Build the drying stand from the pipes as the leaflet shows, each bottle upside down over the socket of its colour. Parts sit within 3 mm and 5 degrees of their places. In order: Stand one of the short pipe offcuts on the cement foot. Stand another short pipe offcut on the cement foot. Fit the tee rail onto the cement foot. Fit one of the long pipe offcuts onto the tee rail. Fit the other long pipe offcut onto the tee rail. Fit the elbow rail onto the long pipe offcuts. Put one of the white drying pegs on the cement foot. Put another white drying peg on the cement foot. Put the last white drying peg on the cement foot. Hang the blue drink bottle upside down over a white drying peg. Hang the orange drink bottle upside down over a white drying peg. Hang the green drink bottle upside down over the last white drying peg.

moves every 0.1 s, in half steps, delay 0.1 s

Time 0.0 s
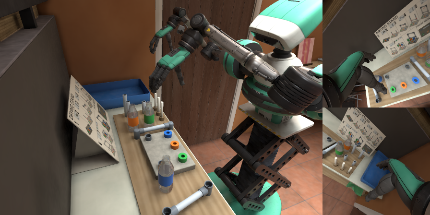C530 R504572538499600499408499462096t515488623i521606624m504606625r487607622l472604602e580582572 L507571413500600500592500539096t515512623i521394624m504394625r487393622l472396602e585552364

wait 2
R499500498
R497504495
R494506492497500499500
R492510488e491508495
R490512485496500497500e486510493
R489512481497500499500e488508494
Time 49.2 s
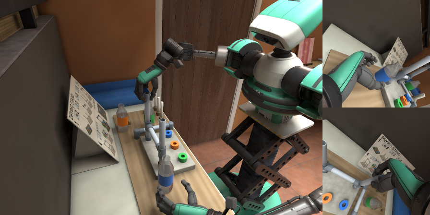C530 R487593430496600503407497464014t515530624i523557625m507561626r490541560l479540554e531569518 L511637356465509593594500535068t515495624i521412625m503412625r487412622l473409609e619590334

R500514500t500503499m500497499r500500501l500500501
R498510501t500502499i500501500r500500502
Rl501499502
Rt500503499r500500502l501499502
Rt500504499i500499499r500500501
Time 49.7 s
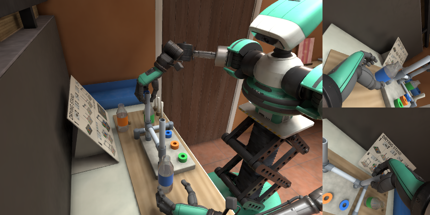C530 R487595430496600503407497464015t515529624i524558625m507561625r490541561l478540555e531570519 L511637356465509593594500535068t515495624i521412625m503412625r487412622l473409609e619590334

R500500500t500501500i500499500m500499500r500500499l500501499
Rt500499500i500501500m500501500l500500499
R500498500t500498500i500502500m500502500l500500499
R500496500t500498500i500503500m500502500
R500488500t500497500i500503500m500503500l500501500
R501476502t500495500i500508501m500506500r500500501l500500501
R501454502t500490500i500514501m500511500r500500502l500500502e500474496
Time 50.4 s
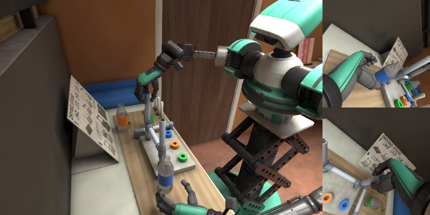C530 R487595430496600503407497464020t515527624i524560625m507564625r490541560l478540555e531570518 L511637356465509593594500535068t515495624i521412625m503412625r487412622l473409609e619590334

R504440503t500487500i500517500m500514500
R521448508t500492500i500512500r500500502l500500502
R539470517r500500502
R540488519r500500502l500500502
R529498515r500500502l501500501
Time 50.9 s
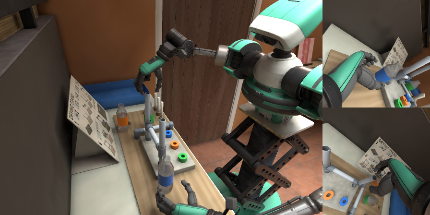C530 R491584432496600503407497464049t515514624i524579625m507579625r490541563l478540557e532565519 L511637356465509593594500535068t515495624i521412625m503412625r487412622l473409609e619590334

R517512508l501500501
R505522502r500499501
R500528500r500499501l500499501
R500538500
R500546500
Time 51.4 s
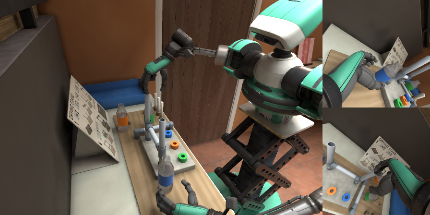C530 R495585433495600502407496464050t515514624i524579625m507579625r490540566l479540559e532566522 L511637356465508593594500535068t515495624i521412625m503412625r487412622l473409609e619590334

R498552501m499500500
R499554503
R499552503
R499550503506500493500
Ri501499501m500499501
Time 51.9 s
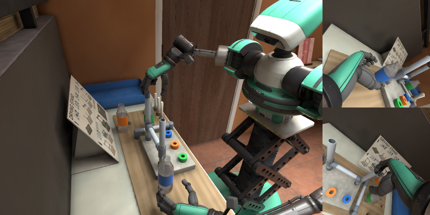C530 R495590433492600500407492464051t515514624i523580625m506580624r490540566l478539559e533569524 L512636356465508593594500535068t515495624i521412625m503412625r487412622l473409609e619590334

R496536502i501498501
R496520502m500498502e498492492
R496502502i501497501
R496486502
R501476502
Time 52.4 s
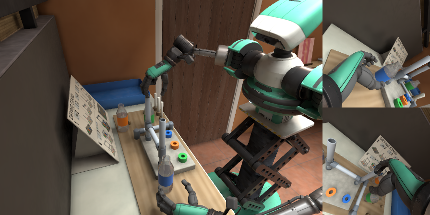C530 R495589433493600502407494464050t515514624i523580625m506579625r490540566l478539559e533568523 L511637356465508593594500535068t515495624i521412625m503412625r487412622l473409609e619590334

R508466503503496496500
R534470511504486498500i500501500m500500499
R559478521504476498500m500501499
R581488530504468500500
R589496533506462499500
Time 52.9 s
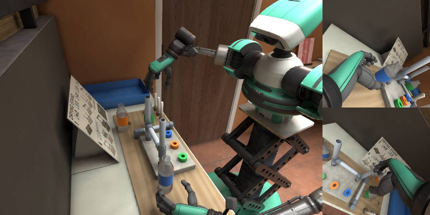C530 R501583435495600504410497456050t515514624i524579626m506579625r490540566l478539559e533566525 L511637356465508593594500535068t515495624i521412625m503412625r487412622l473409609e619590334

R589506533508460498500
R581516535507460497500e525506552
R569530534505462497500e529508557
R557542535505462497500
R544558537505460497500
